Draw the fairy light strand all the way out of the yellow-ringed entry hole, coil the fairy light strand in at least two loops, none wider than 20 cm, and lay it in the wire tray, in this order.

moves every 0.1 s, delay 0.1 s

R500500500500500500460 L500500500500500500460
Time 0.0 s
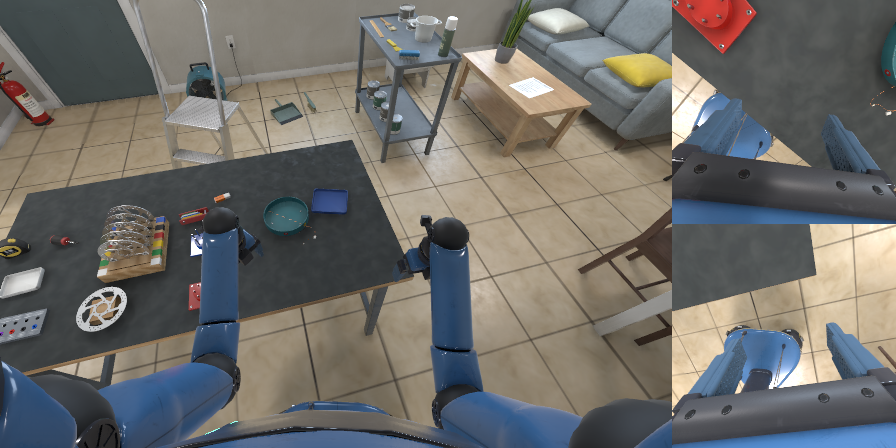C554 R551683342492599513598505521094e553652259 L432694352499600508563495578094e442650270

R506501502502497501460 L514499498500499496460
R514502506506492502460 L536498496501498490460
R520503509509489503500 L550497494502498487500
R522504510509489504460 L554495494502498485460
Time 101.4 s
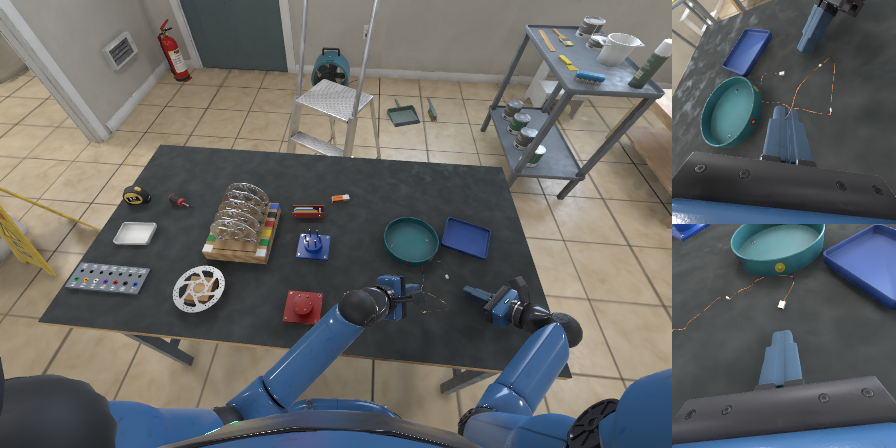C553 R590701339445555563575500566000e562655252 L548681332568558545505558419002e450655252

hold
hold
hold
hold
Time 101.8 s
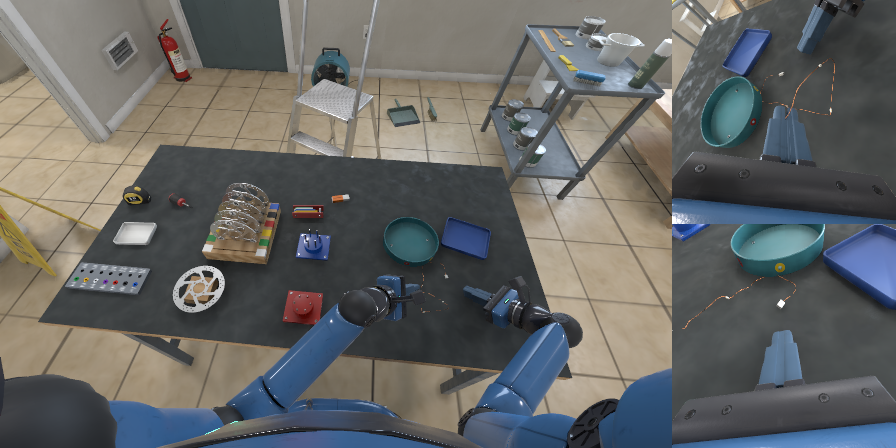C553 R590701339445555563575500566000e562655252 L548681332568558545505558419002e450655252

hold
hold
hold
hold
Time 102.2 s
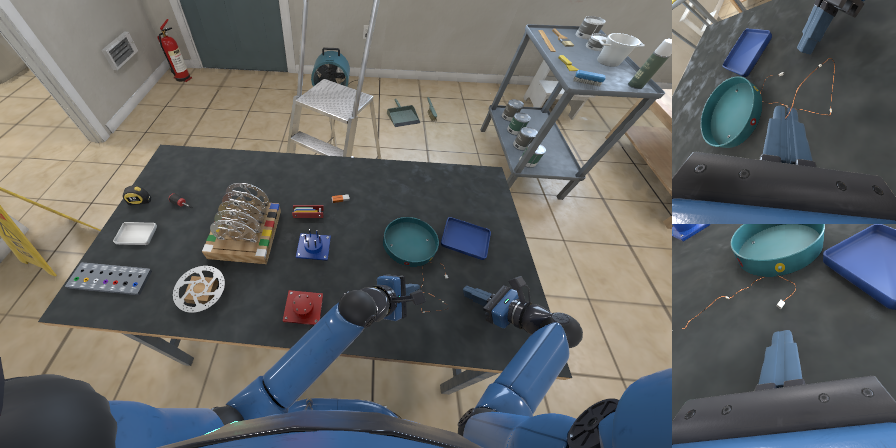C553 R590701339445555563575500566000e562655252 L548681332568558545505558419002e450655252

hold
hold
hold
hold
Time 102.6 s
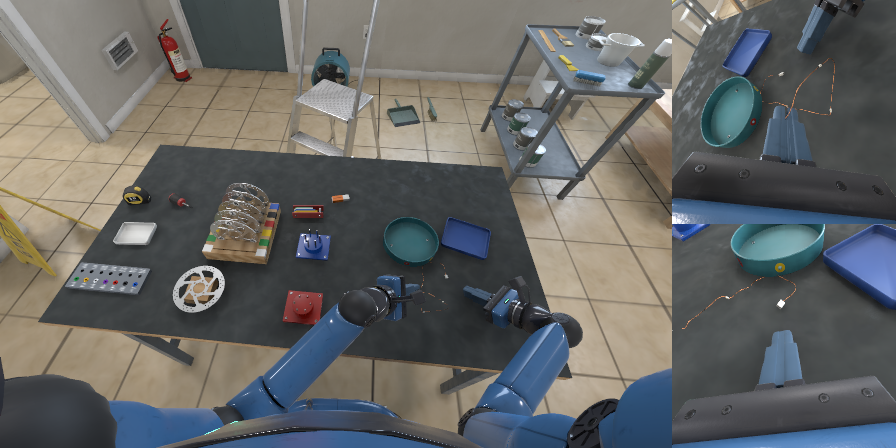C553 R590701339445555563575500566000e562655252 L548681332568558545505558419002e450655252

hold
hold
hold
hold
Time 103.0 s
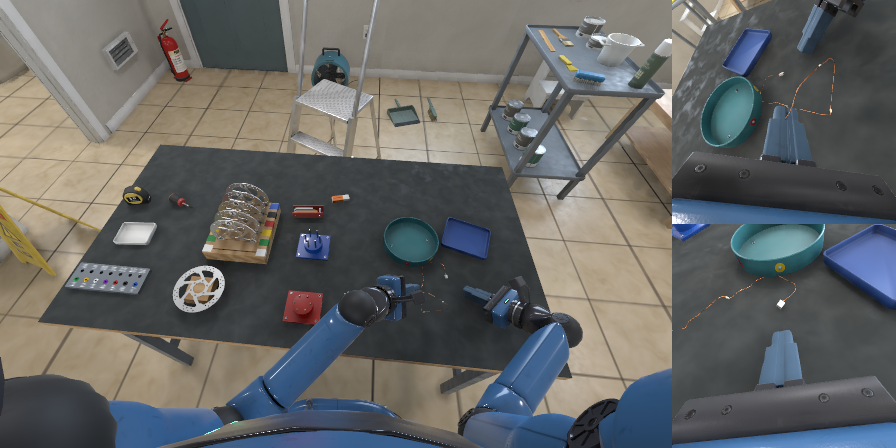C553 R590701339445555563575500566000e562655252 L548681332568558545505558419002e450655252

hold
hold
hold
hold
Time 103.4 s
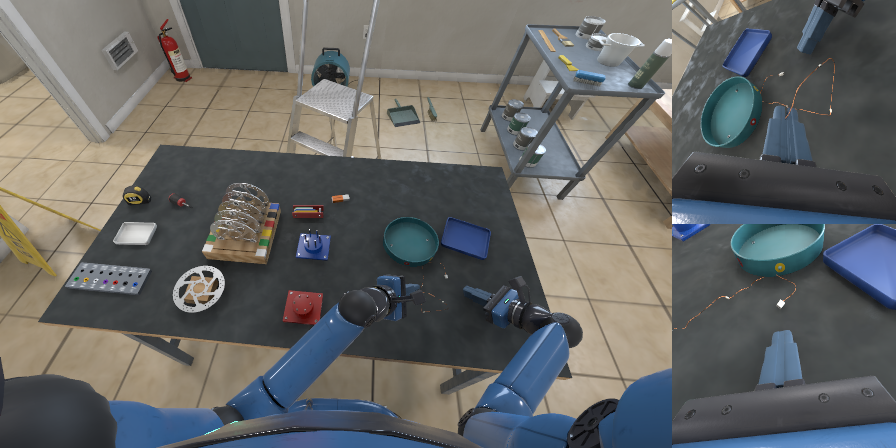C553 R590701339445555563575500566000e562655252 L548681332568558545505558419002e450655252

hold
hold
hold
hold
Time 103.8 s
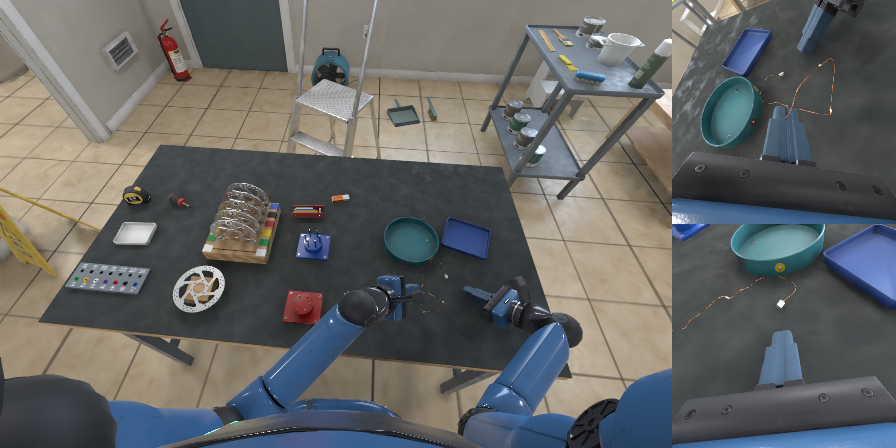C553 R590701339445555563575500566000e562655252 L548681332568558545505558419002e450655252

hold
hold
hold
hold
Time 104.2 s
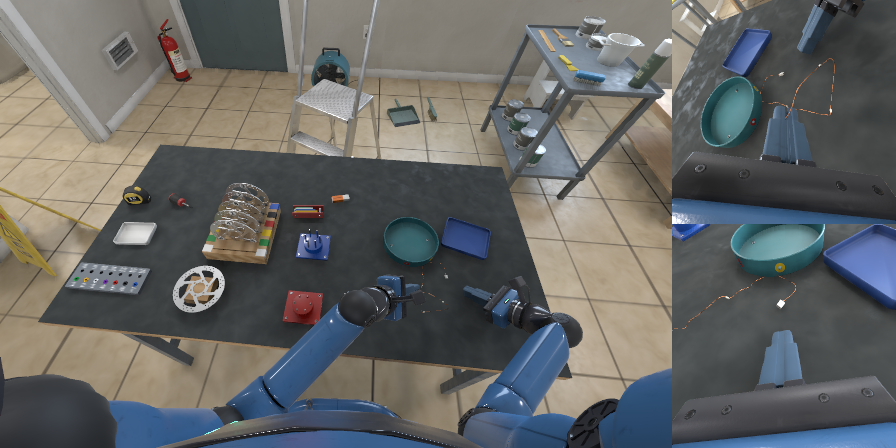C553 R590701339445555563575500566000e562655252 L548681332568558545505558419002e450655252

hold
hold
hold
hold
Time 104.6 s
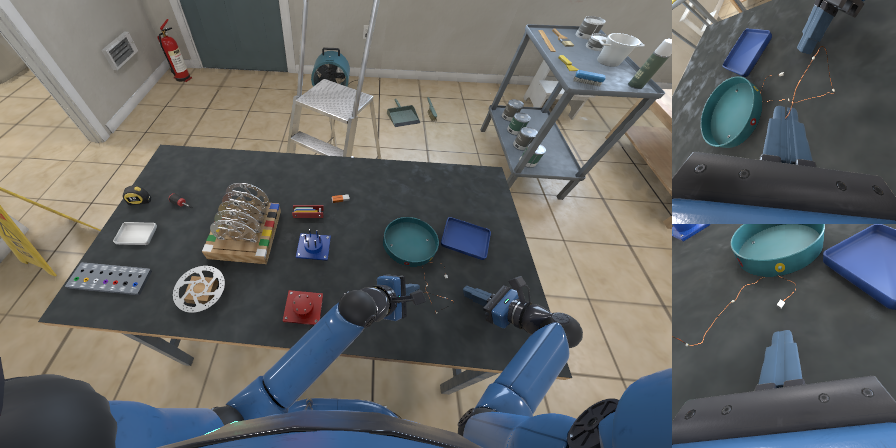C553 R590701339445555563575500566000e562655252 L548681332568558545505558419002e450655252

hold
hold
hold
hold
